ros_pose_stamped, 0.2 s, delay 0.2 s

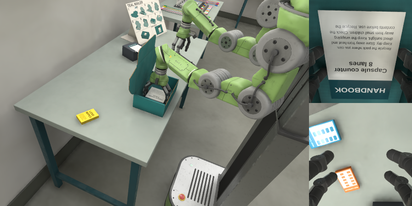R 467 -402 941, 0 0 -100, 31 95 0, 75, tips 19 -46 147, 18 45 146, -18 45 147, -18 -45 147. L 472 -47 817, 0 0 -100, -100 -2 0, 104, tips 18 60 147, 18 -60 147, -18 -60 147, -18 61 147. Base. Camera 247 797 1506, 20 -74 -65, -92 -37 13
right_pose: {position: {x: 0.4668, y: -0.4025, z: 0.9407}, orientation: {x: 0.157, y: 0.988, z: 0.002, w: 0.000}}
right_gripper: {position: 0.0749}
right_thumb: {thumb_x: 0.0186, thumb_y: -0.0455, thumb_z: 0.1467}
right_index: {index_x: 0.0184, index_y: 0.0454, index_z: 0.1464}
right_middle: {middle_x: -0.0184, middle_y: 0.0451, middle_z: 0.1468}
right_ring: {ring_x: -0.0184, ring_y: -0.0451, ring_z: 0.1465}
left_pose: {position: {x: 0.4722, y: -0.0473, z: 0.8172}, orientation: {x: -0.713, y: 0.701, z: 0.001, w: 0.001}}
left_gripper: {position: 0.1043}
left_thumb: {thumb_x: 0.0184, thumb_y: 0.0604, thumb_z: 0.1468}
left_index: {index_x: 0.0184, index_y: -0.0598, index_z: 0.1468}
left_middle: {middle_x: -0.0184, middle_y: -0.0596, middle_z: 0.1468}
left_ring: {ring_x: -0.0184, ring_y: 0.0606, ring_z: 0.1467}
base: {forward: 0.0000, left: 0.0000, turn_left: 0.000}

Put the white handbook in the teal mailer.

right_pose: {position: {x: 0.4668, y: -0.4026, z: 0.9407}, orientation: {x: 0.157, y: 0.988, z: 0.001, w: 0.001}}
right_gripper: {position: 0.0751}
right_thumb: {thumb_x: 0.0186, thumb_y: -0.0454, thumb_z: 0.1468}
right_index: {index_x: 0.0184, index_y: 0.0458, index_z: 0.1464}
right_middle: {middle_x: -0.0184, middle_y: 0.0450, middle_z: 0.1466}
right_ring: {ring_x: -0.0184, ring_y: -0.0452, ring_z: 0.1465}
left_pose: {position: {x: 0.4721, y: -0.0473, z: 0.8167}, orientation: {x: -0.713, y: 0.701, z: 0.002, w: 0.002}}
left_gripper: {position: 0.1126}
left_thumb: {thumb_x: 0.0184, thumb_y: 0.0638, thumb_z: 0.1469}
left_index: {index_x: 0.0184, index_y: -0.0649, index_z: 0.1469}
left_middle: {middle_x: -0.0184, middle_y: -0.0627, middle_z: 0.1469}
left_ring: {ring_x: -0.0184, ring_y: 0.0632, ring_z: 0.1467}
base: {forward: -0.0002, left: 0.0000, turn_left: 0.000}
